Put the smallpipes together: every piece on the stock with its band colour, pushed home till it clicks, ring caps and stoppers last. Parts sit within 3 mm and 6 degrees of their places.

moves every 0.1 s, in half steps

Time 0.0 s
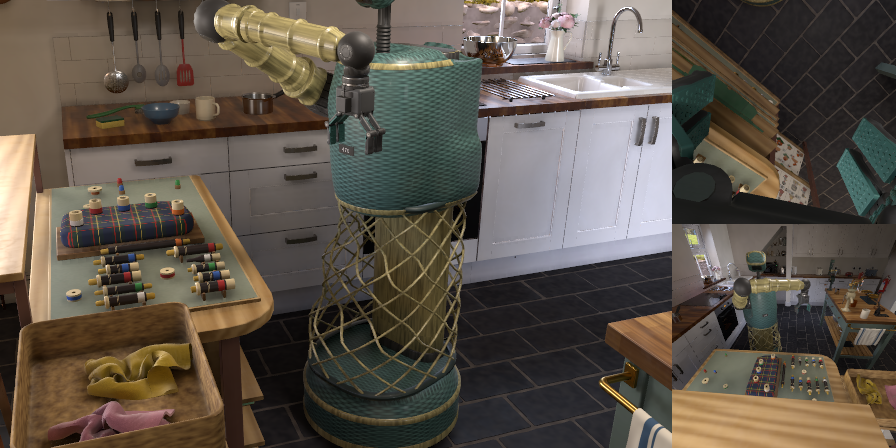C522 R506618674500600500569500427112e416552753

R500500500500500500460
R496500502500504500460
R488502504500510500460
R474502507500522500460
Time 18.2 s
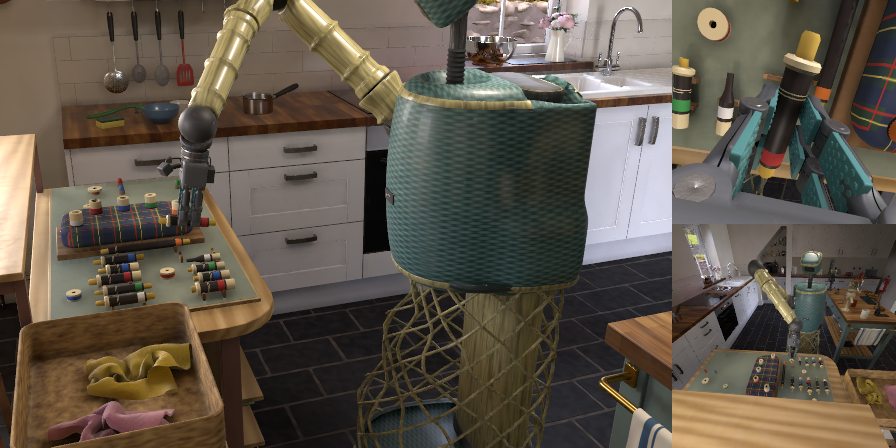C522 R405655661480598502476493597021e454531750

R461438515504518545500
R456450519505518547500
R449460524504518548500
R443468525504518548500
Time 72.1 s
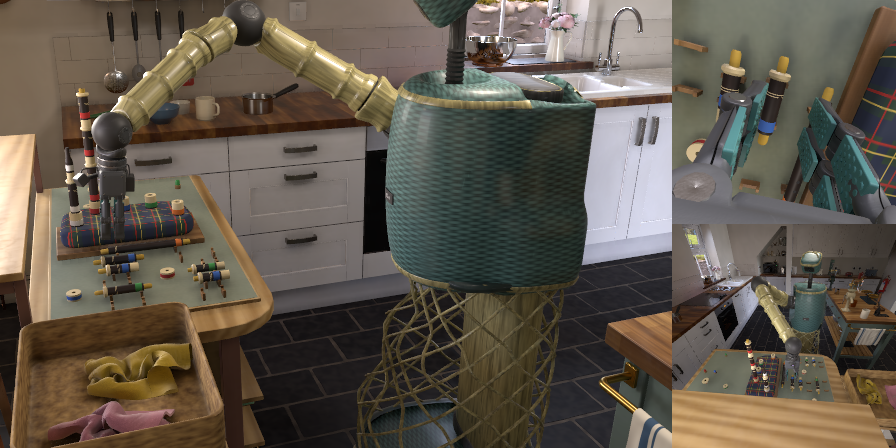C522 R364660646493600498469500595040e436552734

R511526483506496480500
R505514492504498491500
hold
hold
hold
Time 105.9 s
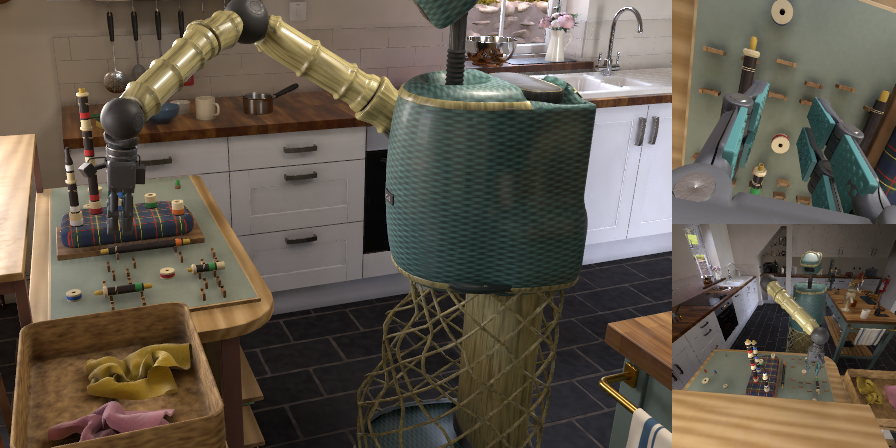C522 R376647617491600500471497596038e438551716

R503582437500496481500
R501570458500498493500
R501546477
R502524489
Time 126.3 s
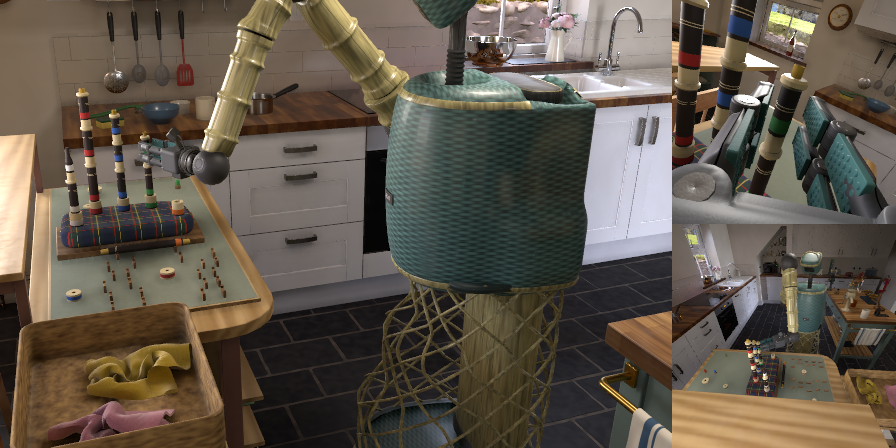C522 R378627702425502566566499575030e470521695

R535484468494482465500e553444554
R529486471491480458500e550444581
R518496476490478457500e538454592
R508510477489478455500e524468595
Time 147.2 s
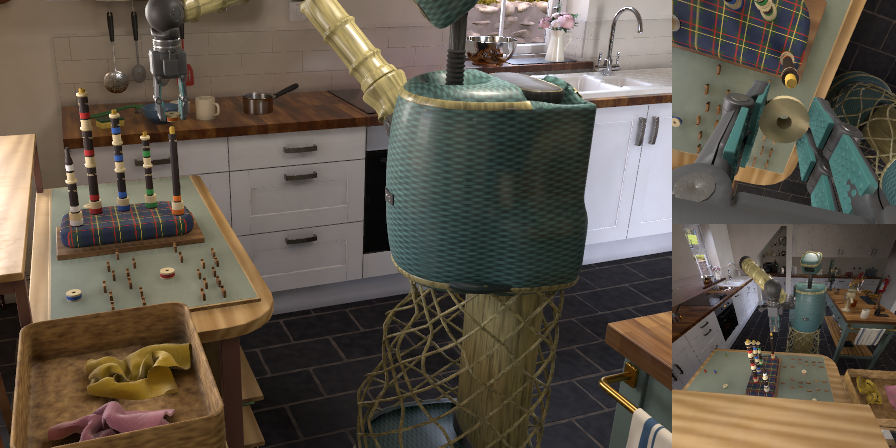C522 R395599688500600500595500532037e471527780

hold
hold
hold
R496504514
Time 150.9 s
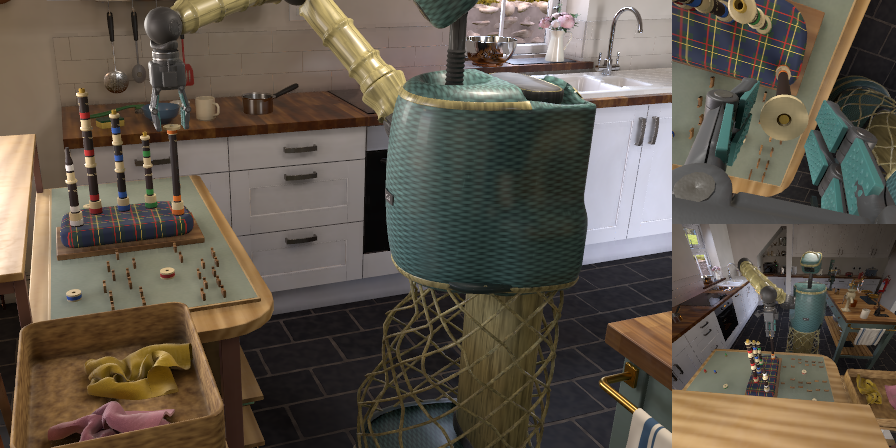C522 R393605694501600500595499532054e470530784

R479458529489488495497
R459462555481478492500
R442482574484468492500
R432504582492458495500
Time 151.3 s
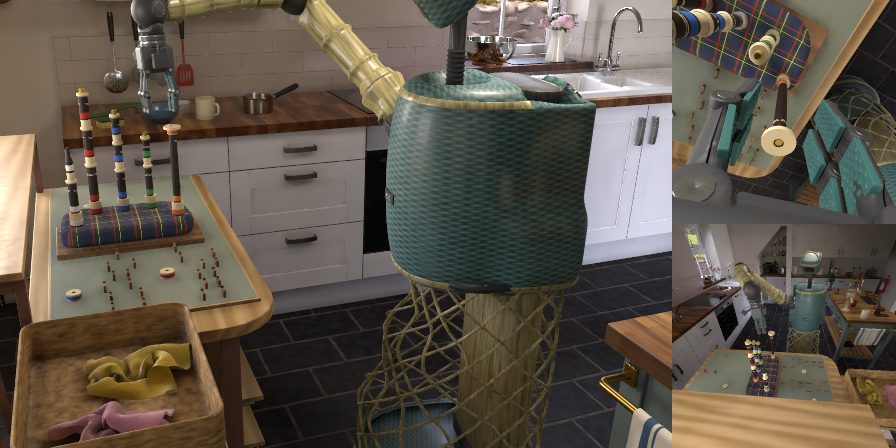C522 R383600707507599490586499550051e468538793

R427520579495454497500
R424530579497452498500e462558518
R424542575498452499500e458556506
R421552565498454499500e456552495
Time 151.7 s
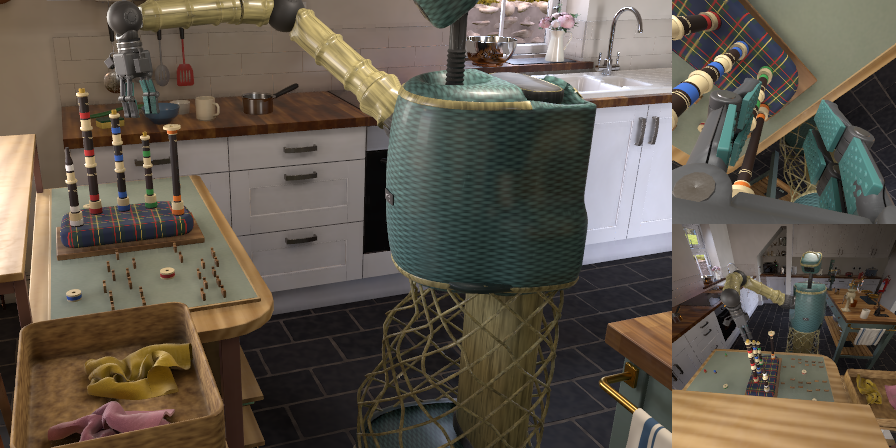C522 R366607724512599490563500578051e460550797

R420562553500456500500
R418570544500456500500
R421576537502456501500
R421580532501456506500
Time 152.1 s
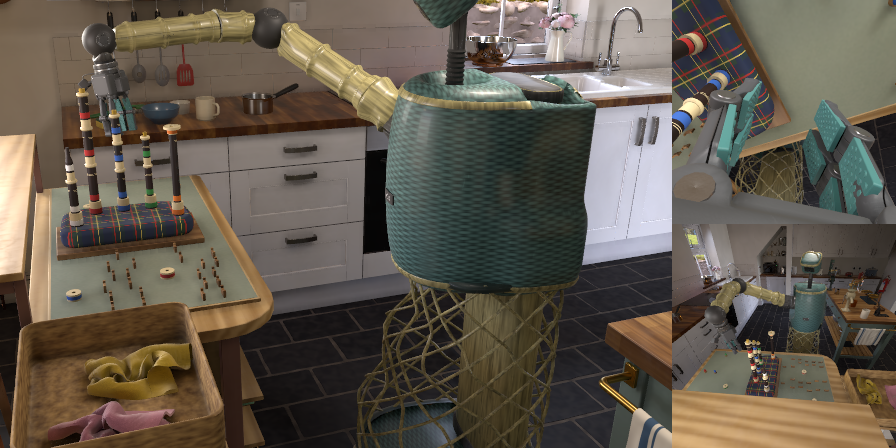C522 R348622735515599494533500594051e449561791

R426584525503456507500
R429586520503458507500
R431592517501456506500
R435598515502452504500
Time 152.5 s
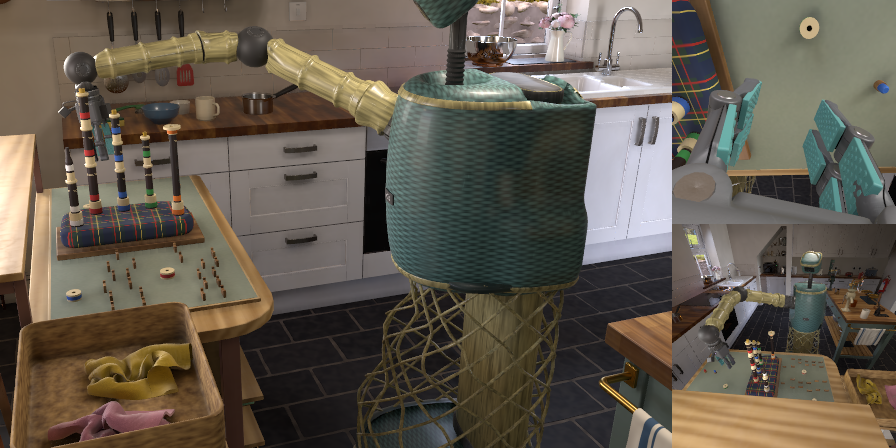C522 R333642740513599499500501600051e438574783

R441600514501454506500
R447596511499458509500
R456584509498468513500
R463570505496478517500
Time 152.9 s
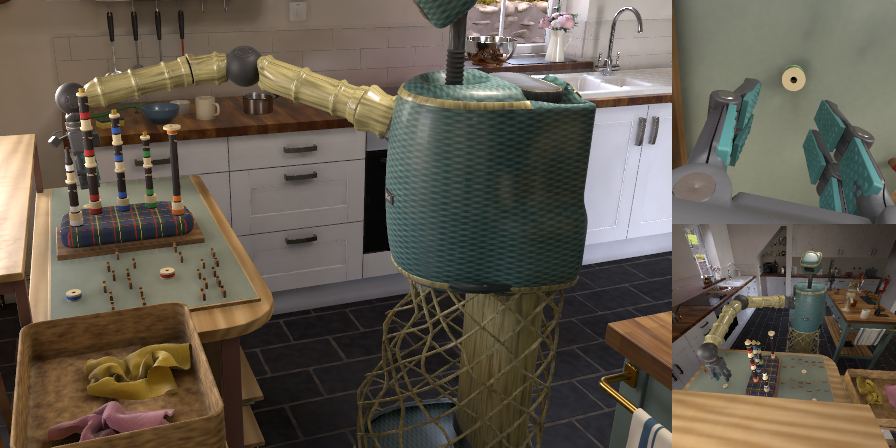C522 R321662743507600501472500596051e431586778

R476546501496488517500
R487524498498494511500
R495506497498498506500
hold
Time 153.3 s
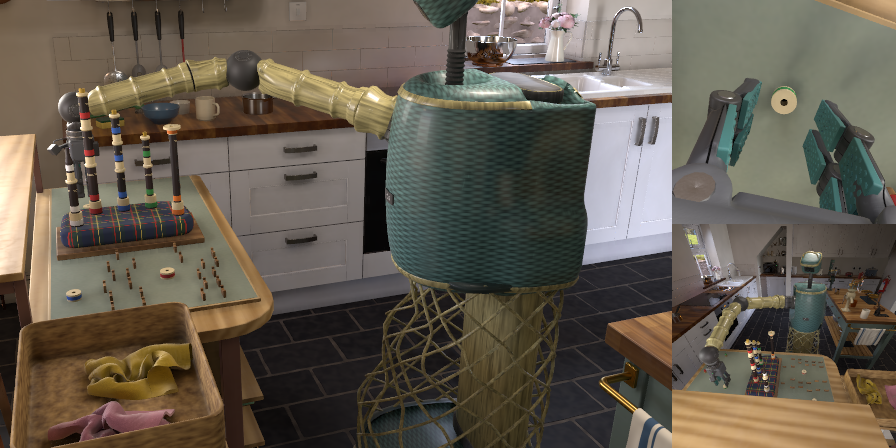C522 R318667743500600500468500595051e431590779

hold
hold
R501516498
R503534499
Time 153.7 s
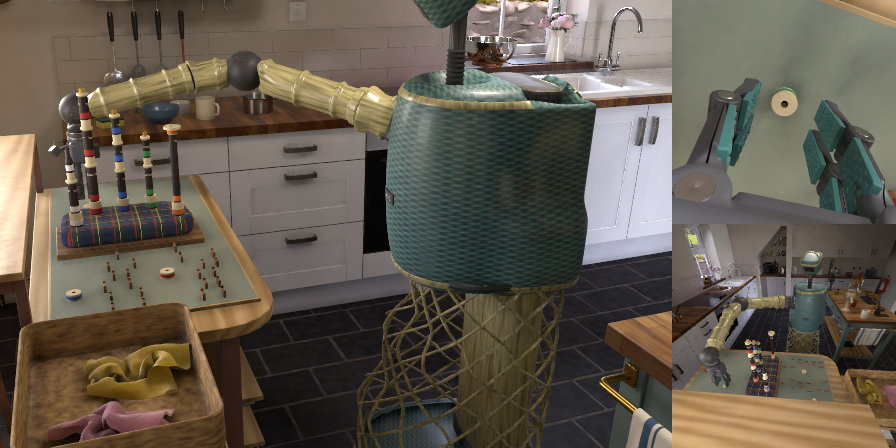C522 R319669743500600500469500595051e431590780

R503546499
R501546498
R501534498
R501522498
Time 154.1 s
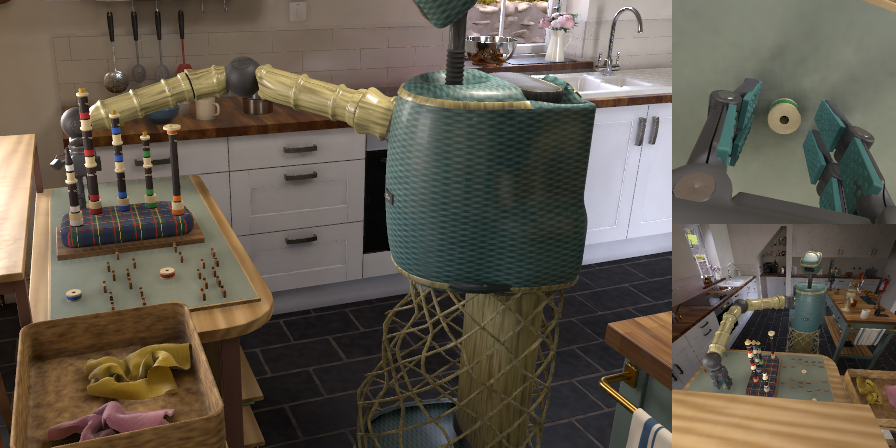C522 R319678743500600500469500595051e430594780

R501512498
hold
hold
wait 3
R503496499
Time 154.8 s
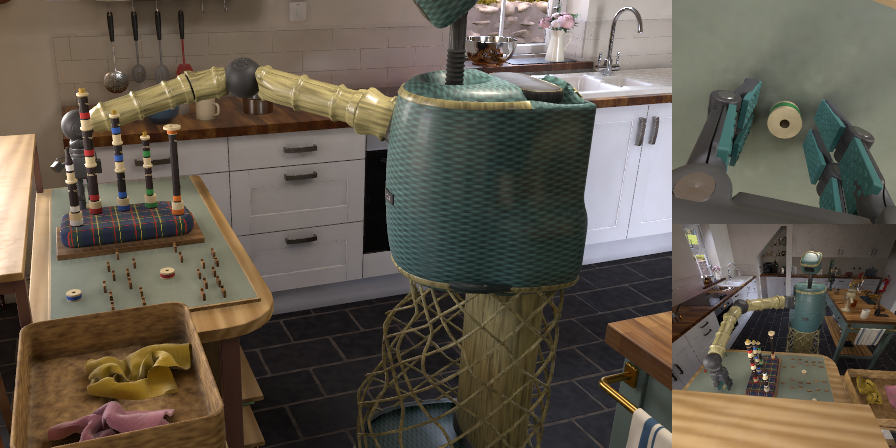C522 R319679743500600500469500595051e430595780

hold
hold
hold
R499500497500498500460
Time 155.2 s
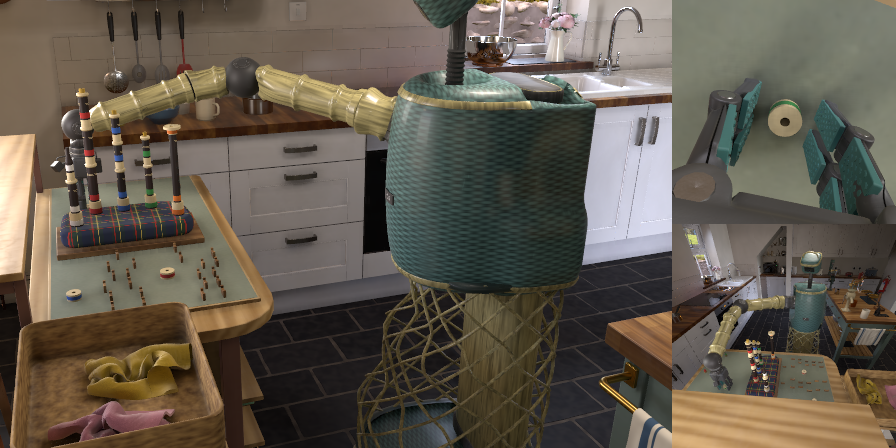C522 R319679743500600500468500595051e430595780

R501500498500498500460
R500498500500500500460
R500498500500500500472
hold
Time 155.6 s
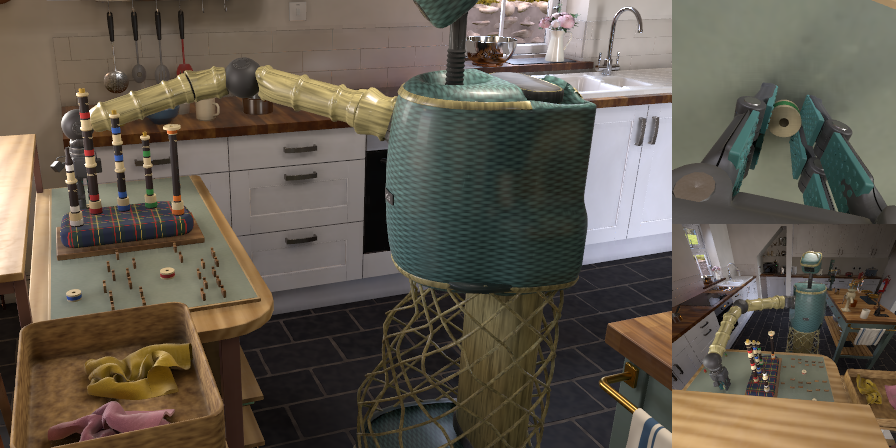C522 R319679743500600500468500595024e430595780

hold
hold
R501480498
R503458499
R509428497
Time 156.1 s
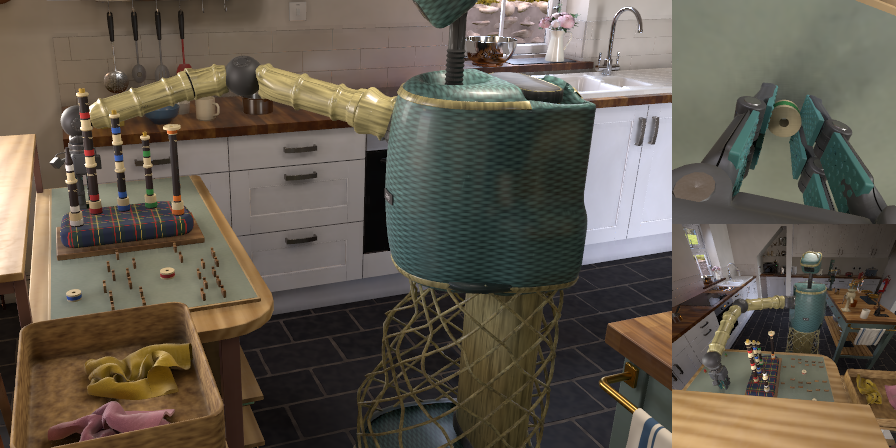C522 R319675743500600500468500595024e431593780

R520402492501500503500
R535390487499500504500
R550390482498498503500
R559392479499498502500
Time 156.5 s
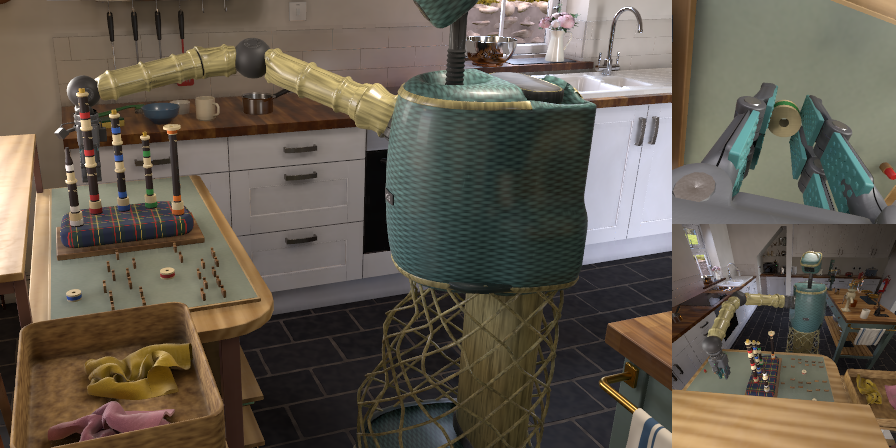C522 R326653741497600499467500594024e438580787

R563396477500498500500
R567400475501496496500
R572402473503496492500
R576408468504496491500
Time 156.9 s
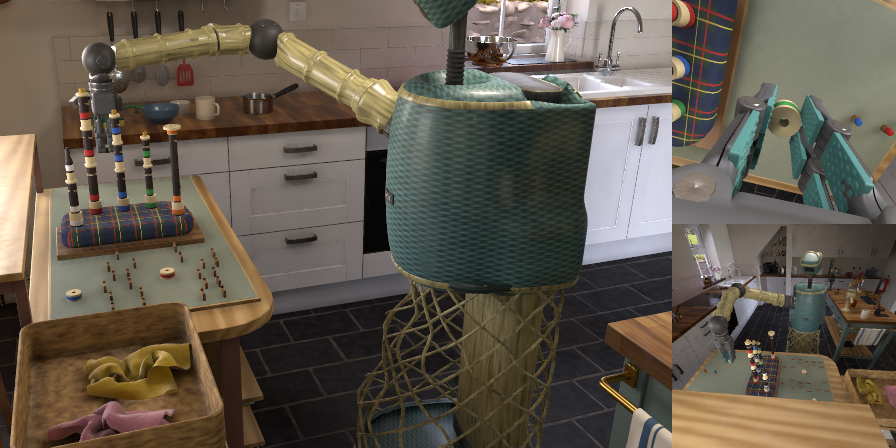C522 R341630736498600500465500594024e447568794

R578416465504496491500
R581424457498492499500
R580432447495488508500
R578452439497496505500
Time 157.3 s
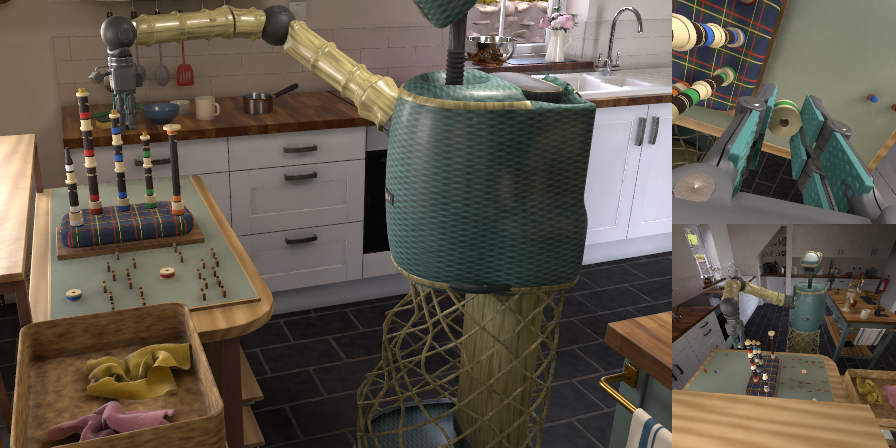C522 R358613726497600499459499591024e455559799

R574472431501506496500
R561484432502510489500
R551486445503510492500
R541488460502508494500
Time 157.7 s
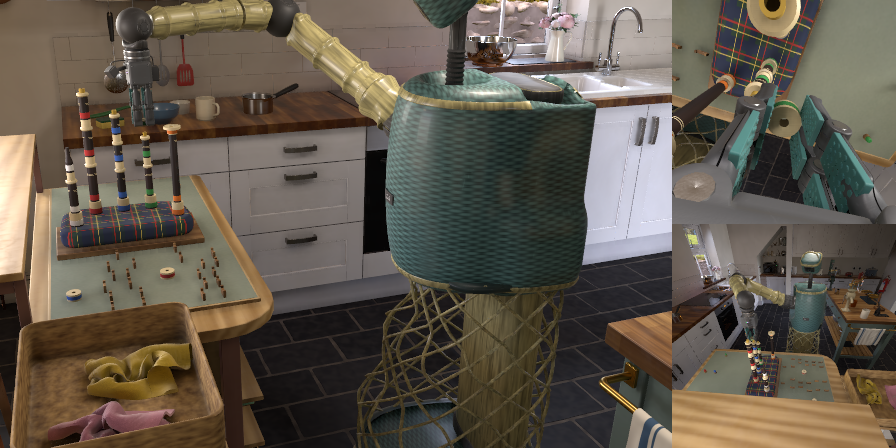C522 R372609713501600501465499594024e457553797

R531490470502506494500
R520496477501504496500
R514498483
R511498490
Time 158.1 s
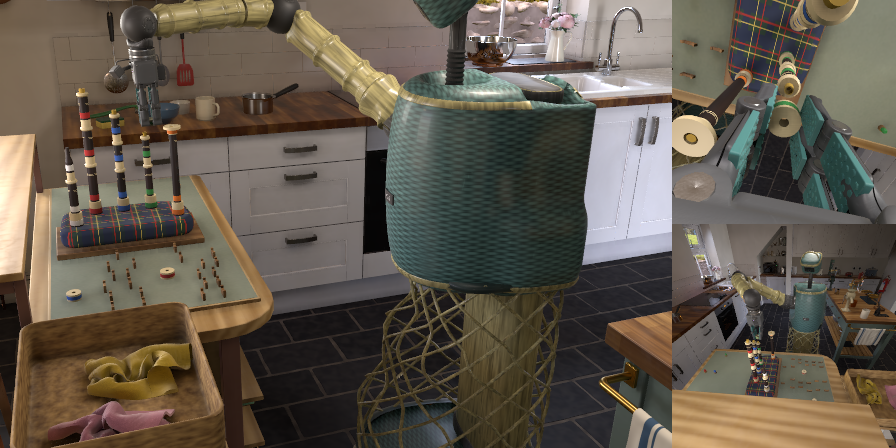C522 R377607708503600501468500595024e458551794

R509496494501502498500
hold
R501500496
hold
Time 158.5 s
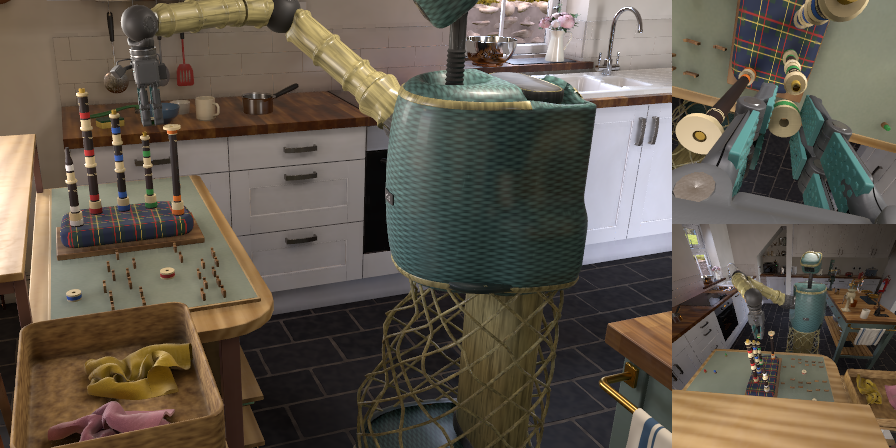C522 R378607707504600502468500595024e457550794

hold
R487504498
R473510497
R473514497498500499500
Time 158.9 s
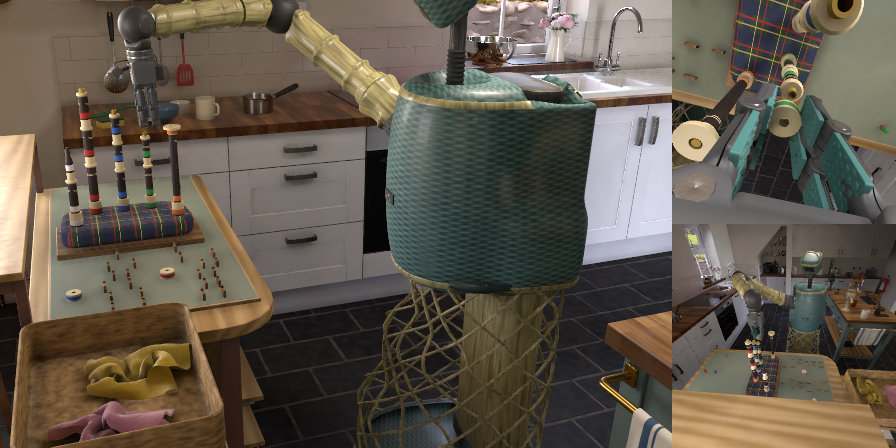C522 R376607707504600502468500595024e456551792

R481516497
R491512499
R498510499
R501508498
